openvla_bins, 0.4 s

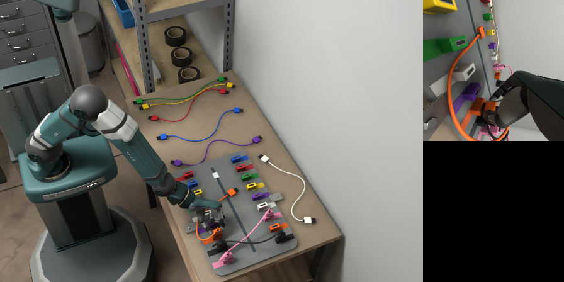R 15 289 1567, 29 93 20, 93 -33 16, 10, tips 13 30 123, 15 64 125, 6 45 63. Base. Camera 1434, 0 -65 -76

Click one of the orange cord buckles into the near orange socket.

128 134 134 129 134 126 0 127 127 128 128 128 128 128 128 128 128 128 128
